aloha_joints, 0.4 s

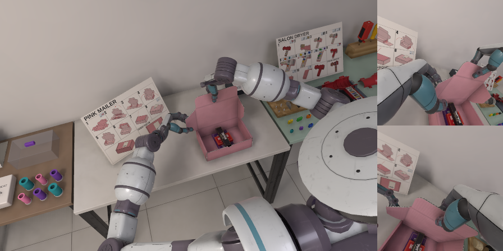R joints 84 21 -61 95 42 -95 58, 766 35 1124, -7 1 -100, 100 1 -7, 0, tips 22 47 153, 30 64 155, 6 65 154. L joints 44 53 -33 103 90 -37 38, 716 189 1049, 0 -87 -50, -100 0 1, 47, tips 21 -25 153, 30 -94 155, 6 -91 154. Torso joints 534. Base. Camera -107 327 2029, 63 -11 -77, -29 -95 -11
[0.764, 0.933, -0.584, 1.790, 1.567, -0.638, 0.669, 0.39, 0.021, -0.025, 0.153, 0.030, -0.094, 0.155, 0.006, -0.091, 0.154, 1.461, 0.363, -1.067, 1.657, 0.730, -1.666, 1.015, 0.00, 0.022, 0.047, 0.153, 0.030, 0.064, 0.155, 0.006, 0.065, 0.154, 0.534, 0.000, 0.000, 0.000]

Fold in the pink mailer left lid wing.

[0.610, 0.915, -0.514, 2.012, 1.023, -0.560, 1.146, 0.37, 0.021, -0.025, 0.153, 0.030, -0.089, 0.154, 0.005, -0.091, 0.155, 1.458, 0.363, -1.071, 1.655, 0.727, -1.662, 1.014, 0.00, 0.025, 0.077, 0.139, 0.029, 0.042, 0.144, 0.007, 0.055, 0.149, 0.533, 0.000, 0.000, 0.000]
